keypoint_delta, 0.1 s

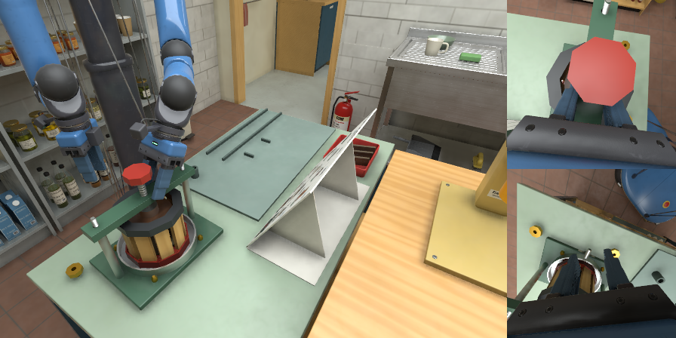R -402 443 588, 5 100 -6, 1 6 100, 40. L -234 433 504, -32 84 -44, -81 0 59, 40. Base. Camera 1420, -1 60 80, 100 1 0

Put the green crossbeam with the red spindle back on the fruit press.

R500500500 L501501501517500487485500511 B500500500
